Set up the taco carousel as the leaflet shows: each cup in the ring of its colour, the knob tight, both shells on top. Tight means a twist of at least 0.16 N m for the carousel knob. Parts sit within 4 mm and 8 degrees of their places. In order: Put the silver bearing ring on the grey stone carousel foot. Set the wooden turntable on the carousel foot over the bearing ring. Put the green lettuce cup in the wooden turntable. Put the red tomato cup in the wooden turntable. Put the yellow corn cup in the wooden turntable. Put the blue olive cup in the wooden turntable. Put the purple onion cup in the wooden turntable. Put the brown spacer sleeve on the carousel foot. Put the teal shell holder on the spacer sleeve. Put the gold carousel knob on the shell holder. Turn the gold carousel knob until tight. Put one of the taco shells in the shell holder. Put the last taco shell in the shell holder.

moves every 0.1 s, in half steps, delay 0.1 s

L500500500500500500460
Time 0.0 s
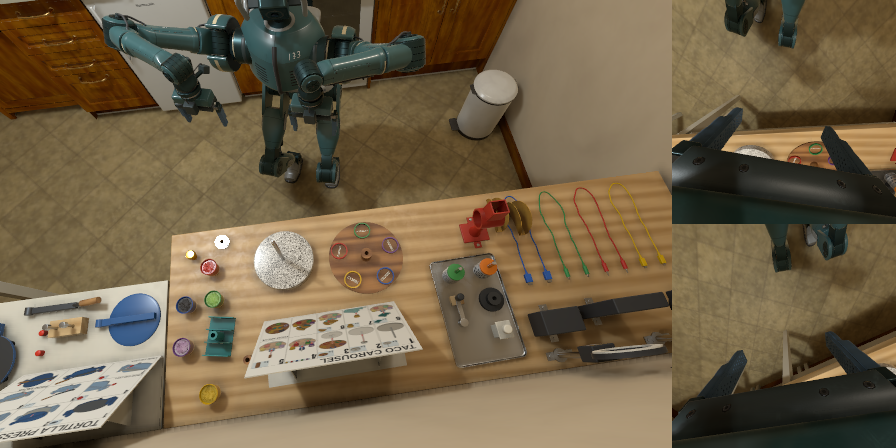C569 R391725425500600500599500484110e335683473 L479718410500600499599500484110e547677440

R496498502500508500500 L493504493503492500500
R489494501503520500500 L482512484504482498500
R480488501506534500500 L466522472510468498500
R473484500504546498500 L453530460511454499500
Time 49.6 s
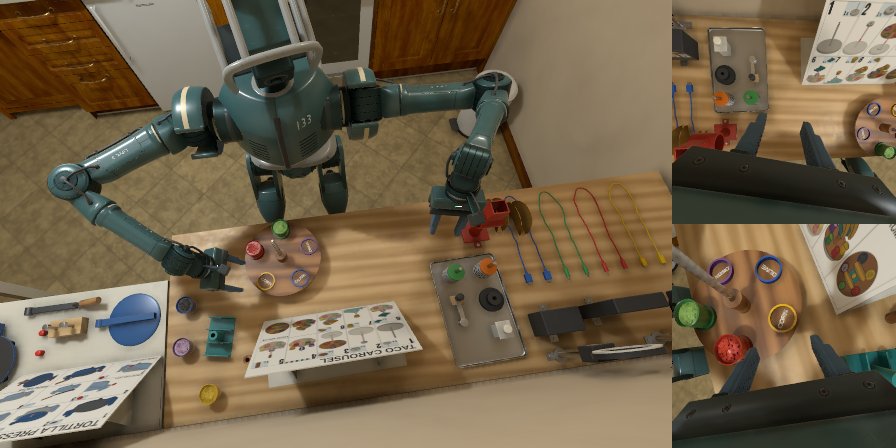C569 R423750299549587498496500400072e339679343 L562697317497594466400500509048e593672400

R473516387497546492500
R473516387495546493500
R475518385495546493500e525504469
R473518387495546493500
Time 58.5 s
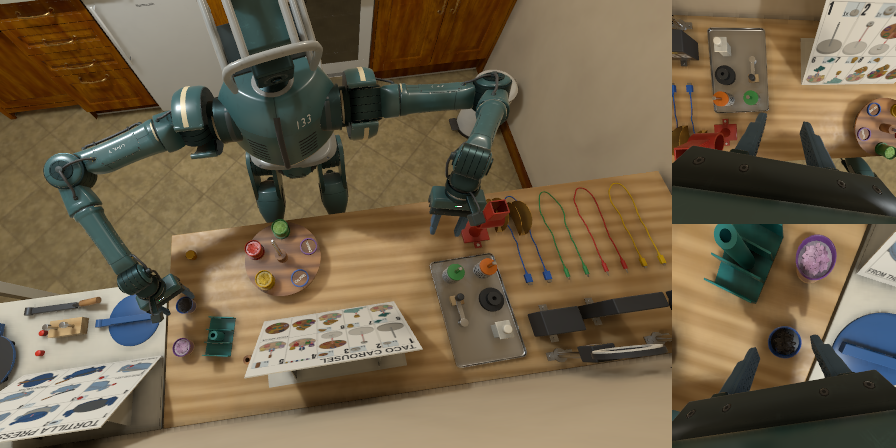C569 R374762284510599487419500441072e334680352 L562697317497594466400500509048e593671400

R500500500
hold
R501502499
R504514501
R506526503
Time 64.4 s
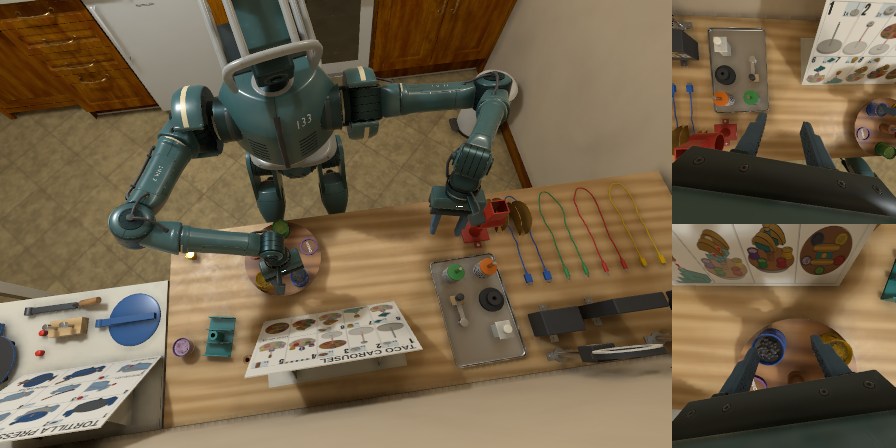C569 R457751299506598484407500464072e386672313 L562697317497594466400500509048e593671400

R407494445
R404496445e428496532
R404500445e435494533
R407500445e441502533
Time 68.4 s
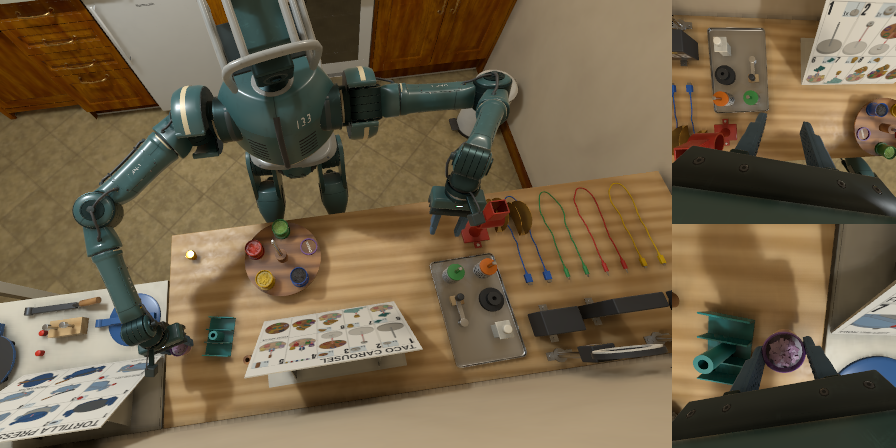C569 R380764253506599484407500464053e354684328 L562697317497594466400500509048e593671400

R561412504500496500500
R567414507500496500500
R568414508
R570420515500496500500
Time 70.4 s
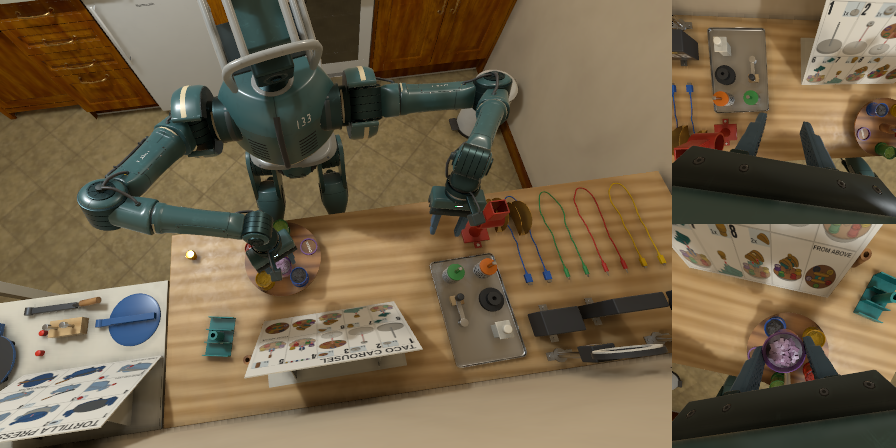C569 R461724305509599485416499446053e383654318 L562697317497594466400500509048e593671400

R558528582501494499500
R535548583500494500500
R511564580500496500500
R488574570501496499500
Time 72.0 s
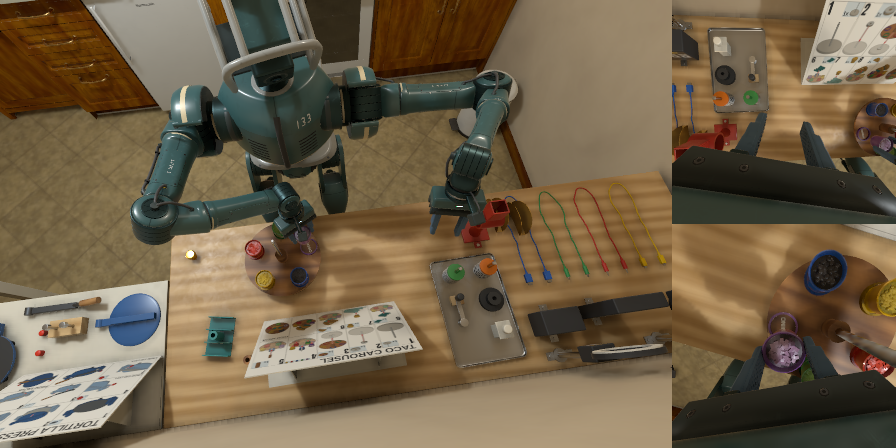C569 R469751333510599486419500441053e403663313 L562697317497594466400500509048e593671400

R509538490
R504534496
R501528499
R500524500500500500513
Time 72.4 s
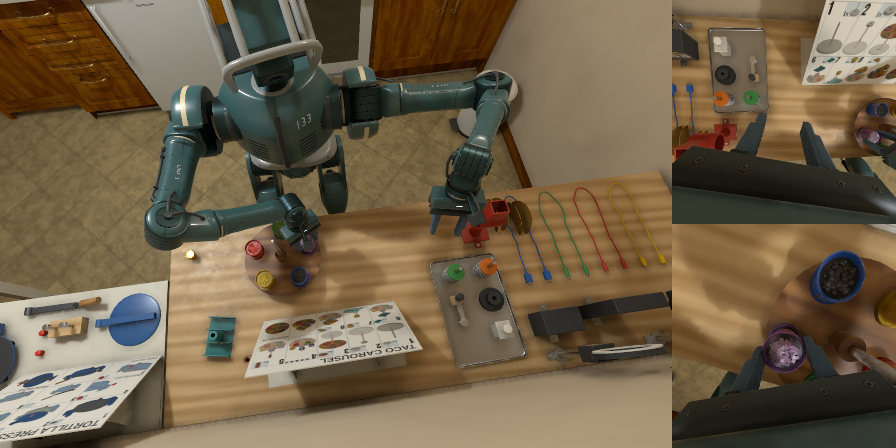C569 R471759331510599486419500441053e406669312 L562697317497594466400500509048e593671400

R500514500
R500506500
hold
hold
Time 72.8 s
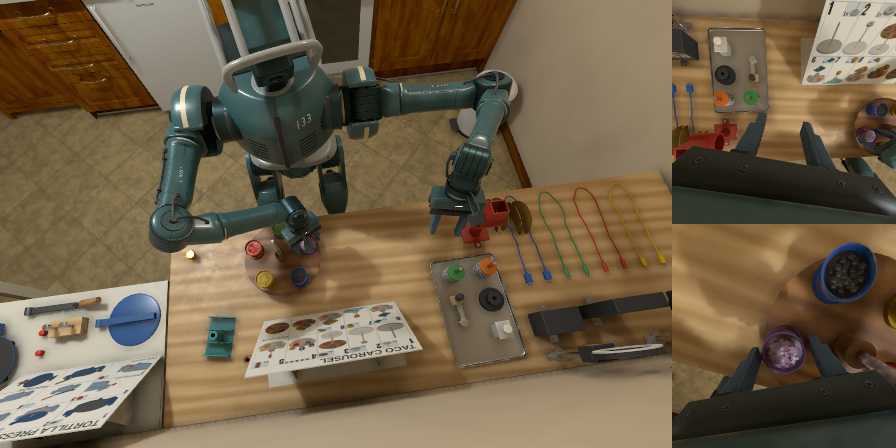C569 R471763330510599486419500441066e406672311 L562697317497594466400500509048e593671400

hold
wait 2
R500476500e497476503
R500448500500500500482
R494422503
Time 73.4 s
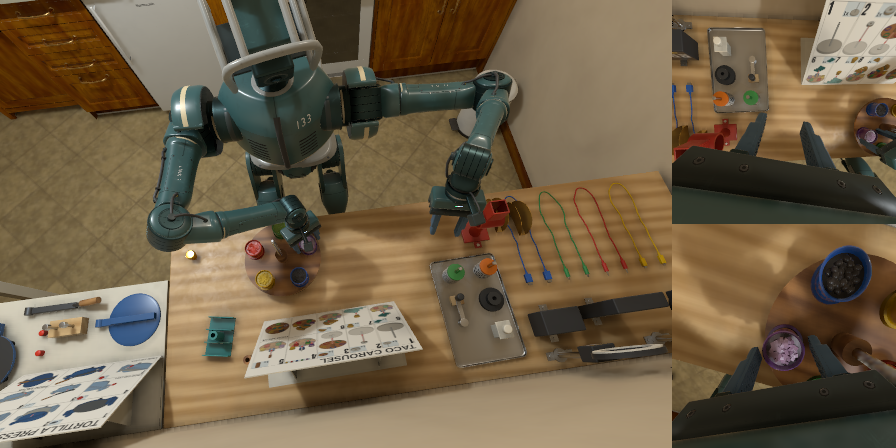C569 R471759330510599486419500441066e406670312 L562697317497594466400500509048e593671400

R487408505
R480398507
R478394510e454432523
R475394513
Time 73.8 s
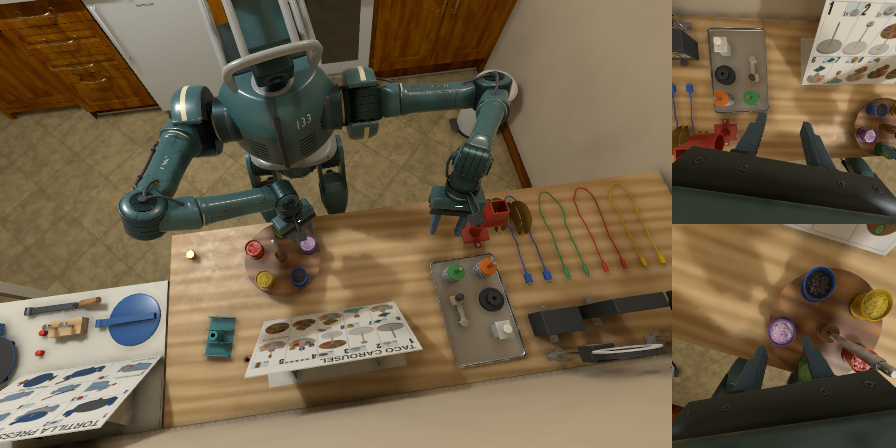C569 R468739332510599486419500441048e399658314 L562697317497594466400500509048e593671400

R475392513
R474392511500502500500
R475394510
R475394507
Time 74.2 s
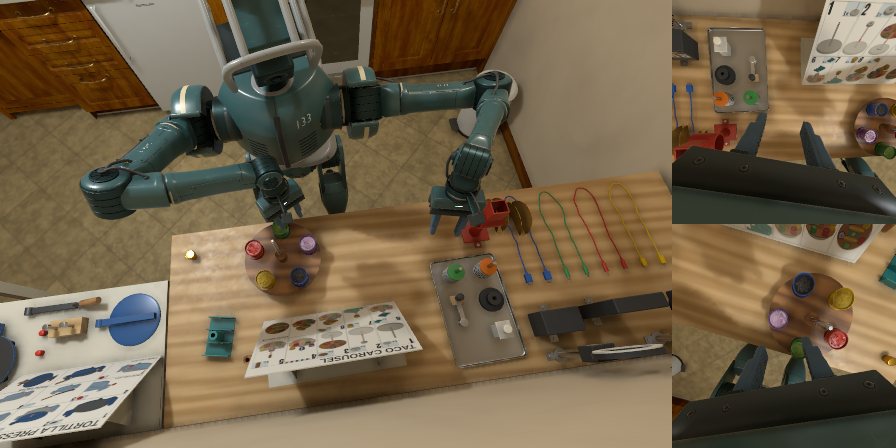C569 R463716335511598486419500441048e388646321 L562697317497594466400500509048e593671400

R473394500499498501500
R465402482497494500500
R457412461497492497500e435494533
R452434434494490495500
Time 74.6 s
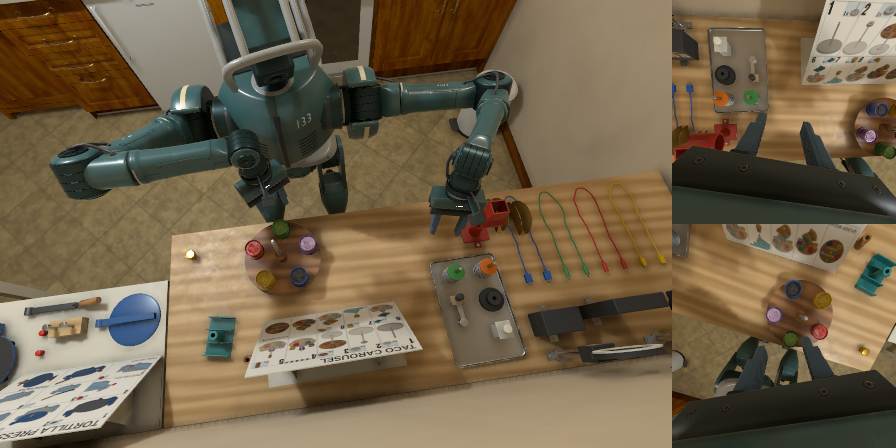C569 R456694333511598485421500439048e377639328 L562697317497594466400500509048e593671400

R448456415491486495500
R447480403490484493500
R450494400491484492500
R451500399491482492500
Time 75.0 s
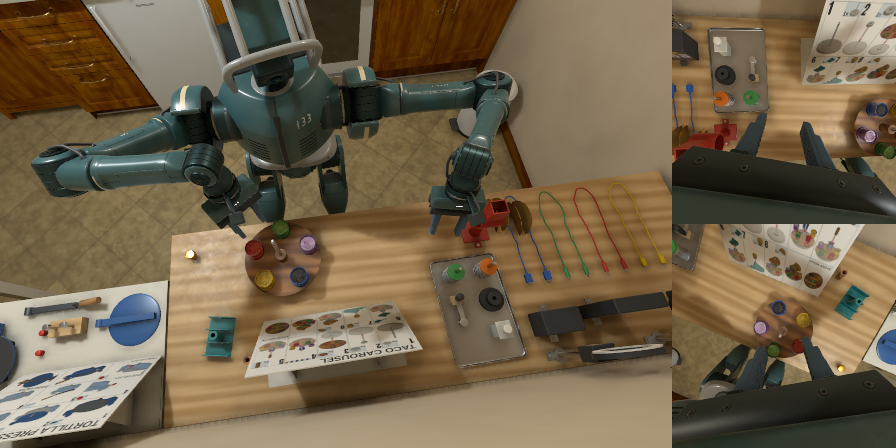C569 R445686315519596481428500431048e363645332 L562697317497594466400500509048e593671400

R453502400491482492500
R453502400490484491500e465536512
R451500399490484491500e473532508
R451498399490484491500e485528502
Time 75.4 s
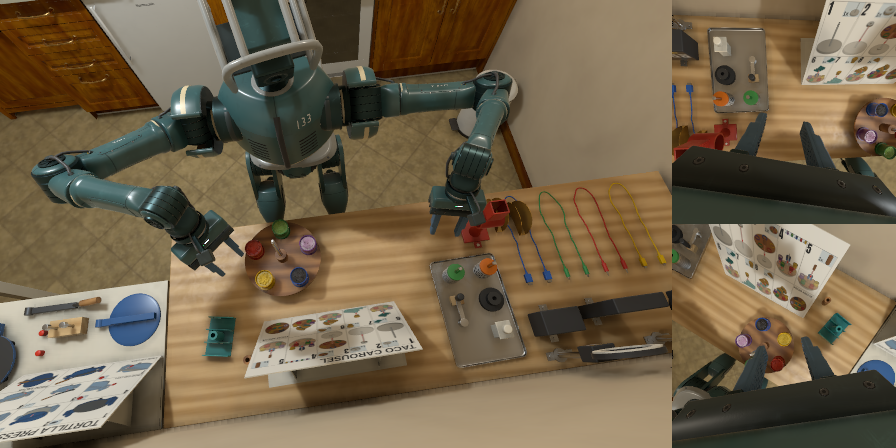C569 R435686294528593478437501422048e354655334 L562697317497594466400500509048e593671400

R451500399492482490500e491526498
R453502400492482490500
R456504400492484490500
R459516403492484490500
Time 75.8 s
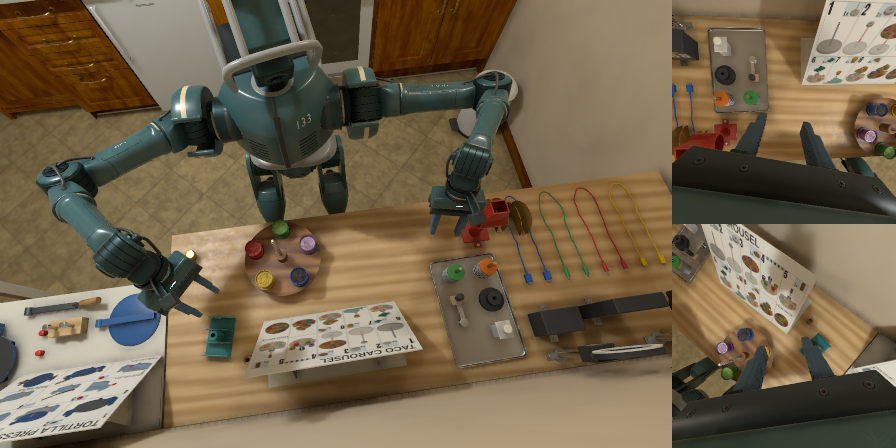C569 R425686272538590478448501415048e352661333 L562697317497594466400500509048e593671400

R465532408492484490500
R476558419494486492500
R491580435495490493500
R506596457
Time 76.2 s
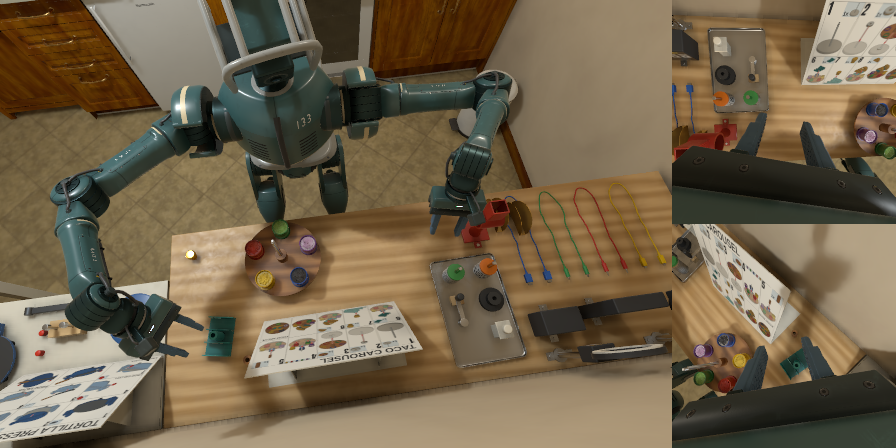C569 R418695253547586479458501409048e356667328 L562697317497594466400500509048e593671400

R517604475499498499500
R522608485e507536493
R524610489
R525608490
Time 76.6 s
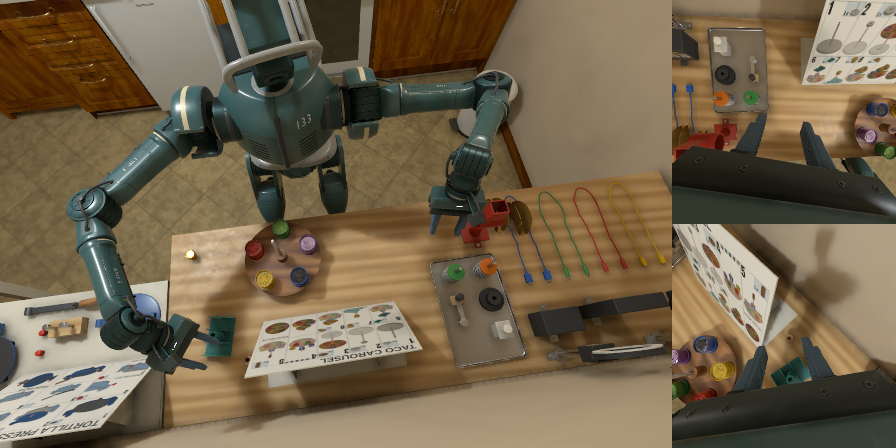C569 R421717248548585479459501409048e358676325 L562697317497594466400500509048e593671400

R524608489
R522608490
R522608490499498499500
R522604490
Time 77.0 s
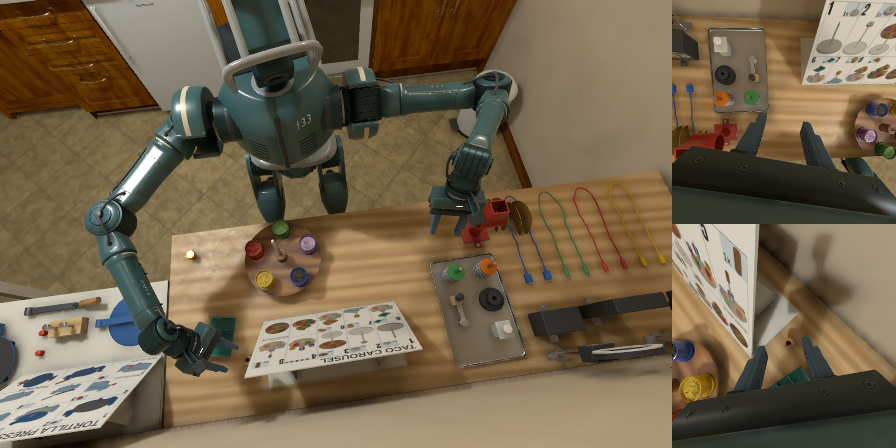C569 R426740245548585479459501409048e362686322 L562697317497594466400500509048e593671400

R521596492
R515572495
R510546495
R503522497
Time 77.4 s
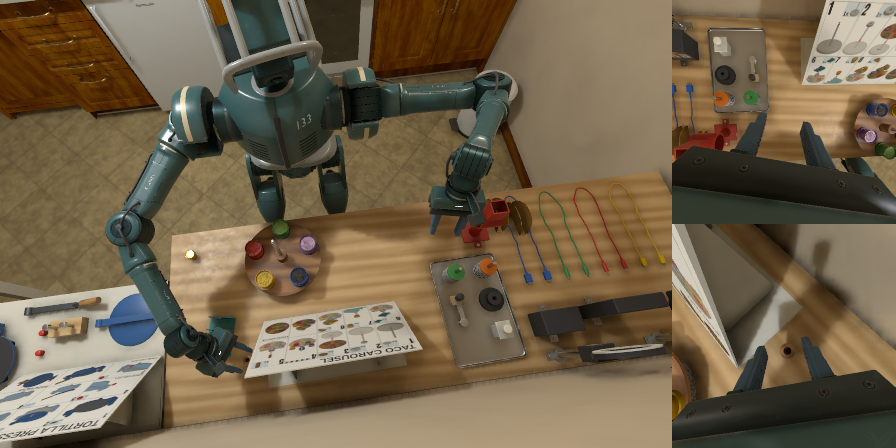C569 R430758244549585479460501408048e368695320 L562697317497594466400500509048e593671400

hold
R500500500
hold
R500502500
R500516500
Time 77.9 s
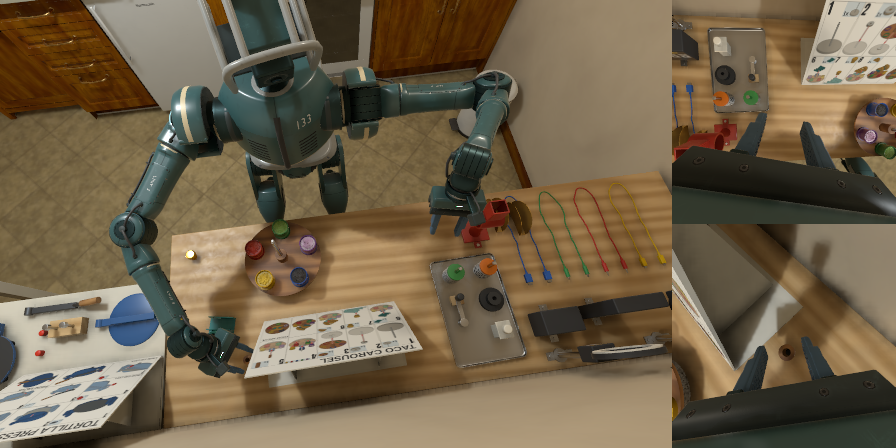C569 R430760243549585479460500409048e370697320 L562697317497594466400500509048e593671400

R501534501
R501544501
R499546501
R500542503
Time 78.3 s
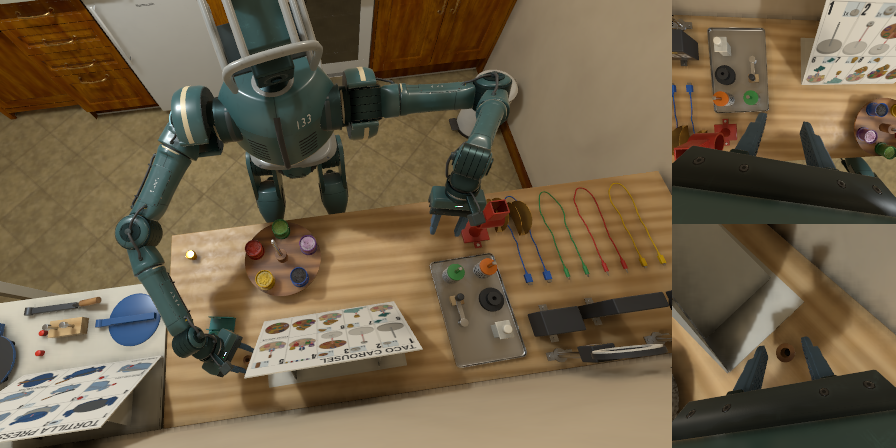C569 R430767243549585479460500408048e371700320 L562697317497594466400500509048e593671400

R501534501500500500471
R500520500
R500508500
hold
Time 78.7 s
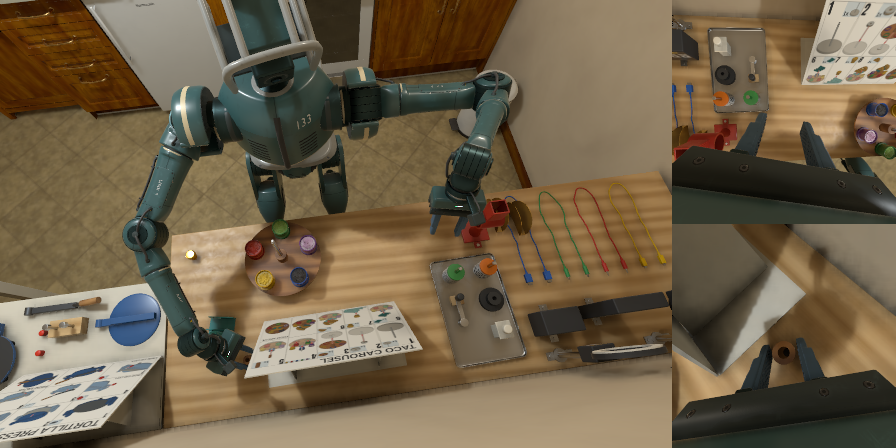C569 R430774244549585479460500409030e373704320 L562697317497594466400500509048e593671400

hold
R500478500
R497452506
R492434530500494500500
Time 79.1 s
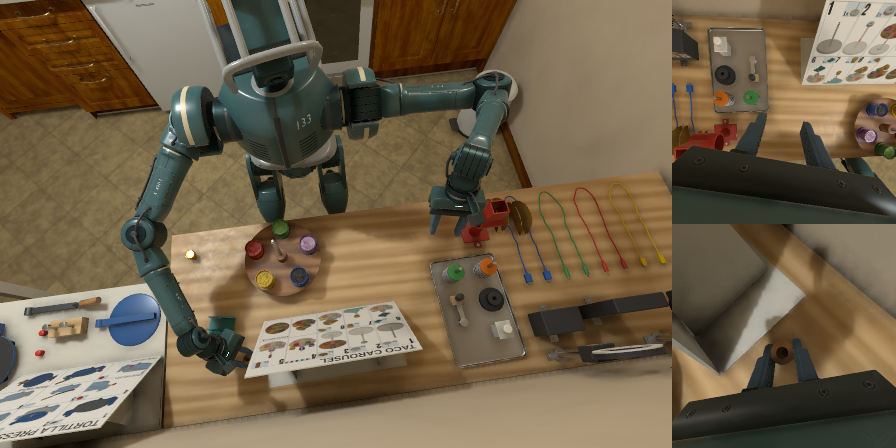C569 R430771244549585479460500409025e373703320 L562697317497594466400500509048e593671400

R483434560500488500500e429452527
R478436580500486500500
R476442592501484499500
R476444595503482500500
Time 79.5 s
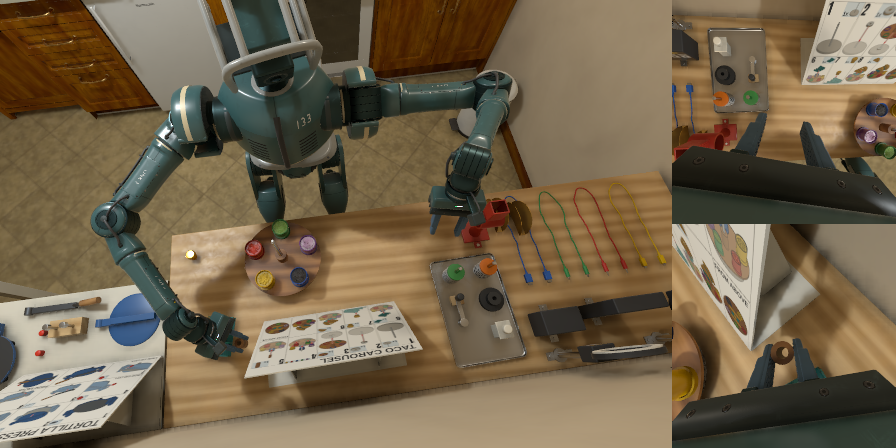C569 R427757257550585482467499406025e359694325 L562697317497594466400500509048e593671400

R479442594503482500500
R486442596501482499500
R496442596501480499500
R509440594503480500500
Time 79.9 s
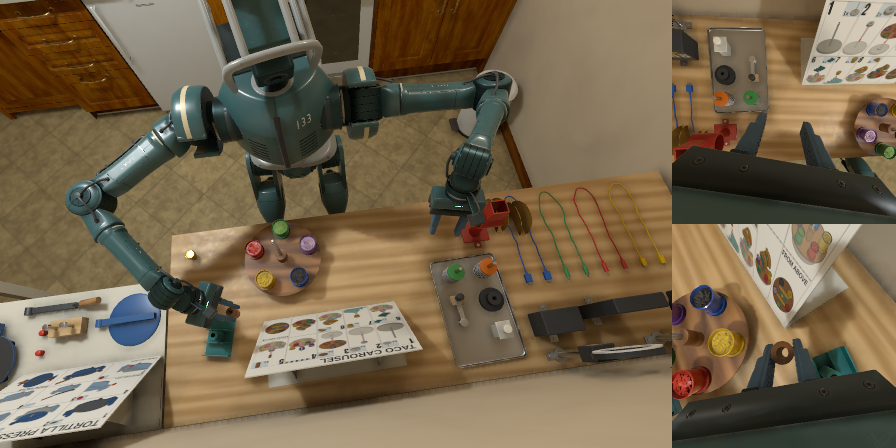C569 R423745278552585489479500402025e345688337 L562697317497594466400500509048e593671400

R519438593501482501500
R531440591500482500500
R540442587501482499500
R547444586501482499500e499478499
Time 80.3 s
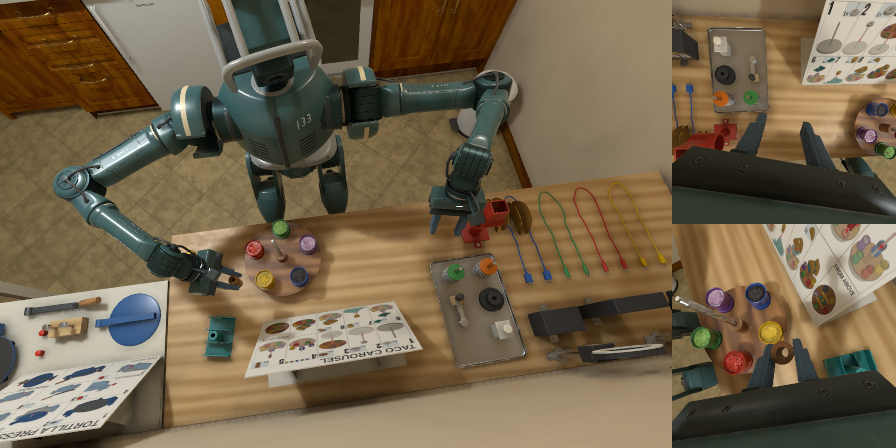C569 R427732297552585496493499400025e339684344 L562697317497594466400500509048e593671400

R551444584501482499500e507476493
R552444580501482499500e511478485
R547450573501484499500
R537462555500488500500
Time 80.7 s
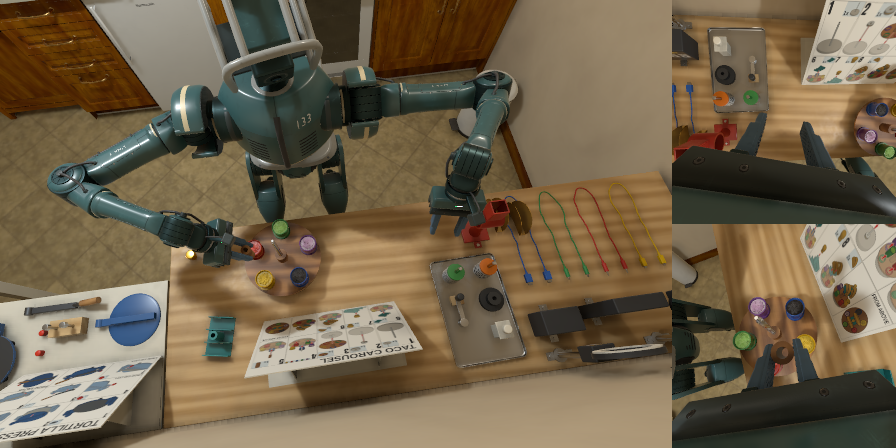C569 R438720315553585503505500400025e339679343 L562697317497594466400500509048e593671400

R524476536500492500500
R511488518
R503496506
hold
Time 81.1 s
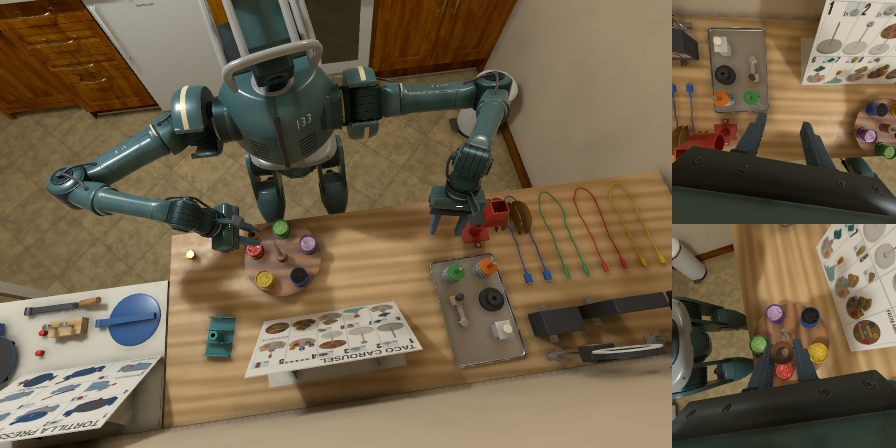C569 R442716322552585505510500401025e342677340 L562697317497594466400500509048e593671400

hold
R521504500
R540506504
R547510505
R537514504
